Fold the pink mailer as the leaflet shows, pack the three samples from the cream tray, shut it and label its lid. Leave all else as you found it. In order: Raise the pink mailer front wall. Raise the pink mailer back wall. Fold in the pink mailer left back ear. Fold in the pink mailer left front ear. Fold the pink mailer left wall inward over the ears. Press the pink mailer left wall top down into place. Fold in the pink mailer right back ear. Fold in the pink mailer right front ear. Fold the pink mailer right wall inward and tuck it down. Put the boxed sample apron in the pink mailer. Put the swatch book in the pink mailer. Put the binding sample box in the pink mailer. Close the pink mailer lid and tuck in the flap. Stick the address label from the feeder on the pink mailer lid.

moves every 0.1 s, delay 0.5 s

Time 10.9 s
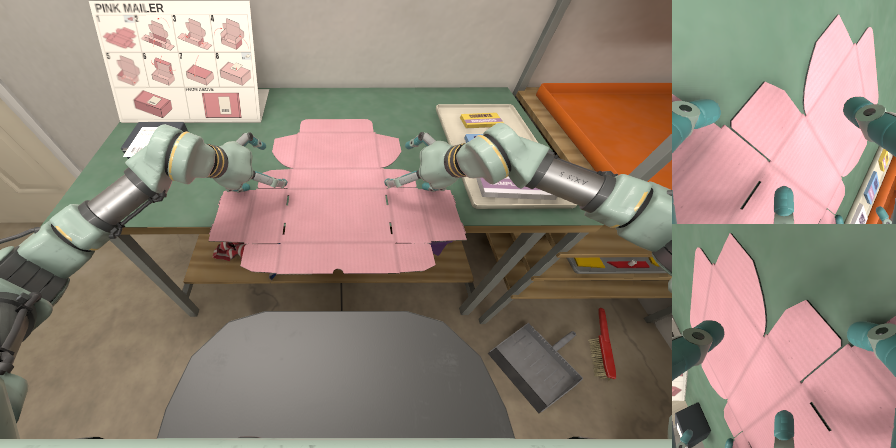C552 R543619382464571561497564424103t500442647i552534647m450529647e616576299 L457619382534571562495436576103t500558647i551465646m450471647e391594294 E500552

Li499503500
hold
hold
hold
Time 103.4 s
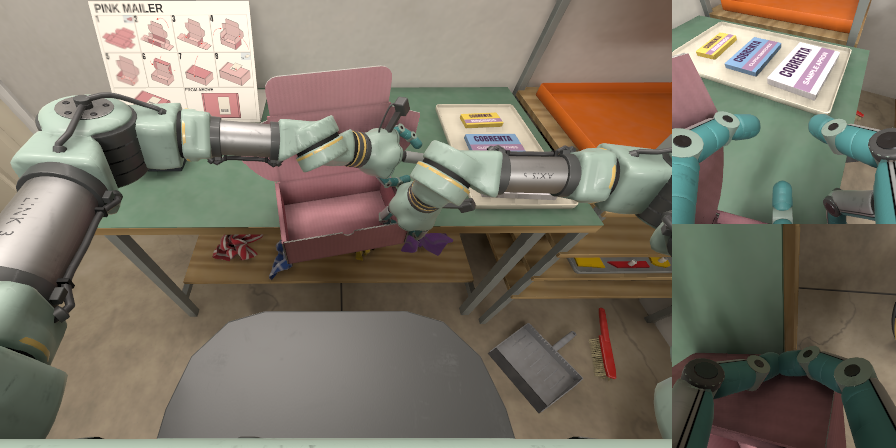C553 R534626349494593536450529418004t500491643i507498641m490509645e605563311 L541598368582543538555455430062t500530647i526486646m451470648e428557325 E500552

R499499523500502500500t500514492i481497488m518483486 L429493480456462508500m510506500
R500499524t500516490i479496485m520481483 L428494480454461509500t500499500m510506500e474459482
R500499523500502500500t500518489i476495483m523480480 L428495480454461509500m510506500
R500499520500503499500t500515490i479496486m520481483 L428495480453461509500m511506500
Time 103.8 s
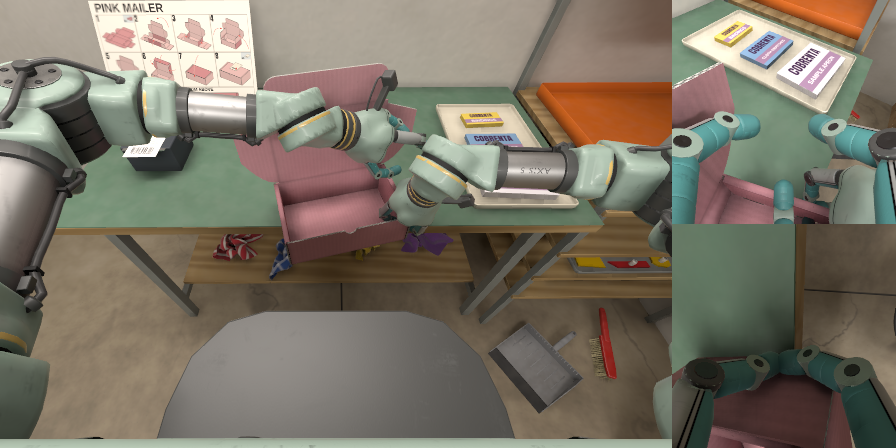C553 R535626352495593536449529419004t500490644i507498642m490509645e605563312 L531589366575551542566446447057t500530647i526486646m456474647e422547323 E500552

R499498518t500511494i484499492m515485489 L428495480453461508500t500499500i499501500m501501500
R499498514t500505497i492499496m508492495 L441495483461468507500t500494498i492505498m505503498
R500498509501501500500t500500501i499500500m500499500 L463495489475480504500t500499500i499500500m503502500
Rt500499500i501501500m499500500 Lt500497499i497501499m506503499
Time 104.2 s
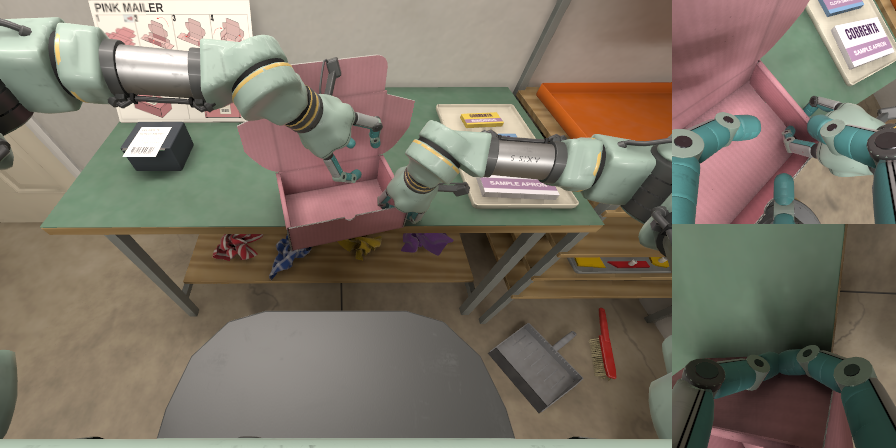C552 R535626360495593536448528420004t500490644i507498641m490509645e603563313 L508588360552577537580441509049t500529647i525486646m465480647e411534318 E500552

Rt500498500i502502500m498500500 L496498498496497501500t500503501i503498501m503502501
Rt500497499i502502500m497500500
Rt500492500i508508501m492502500 L500499499
Rt500491501i512511503m489502500
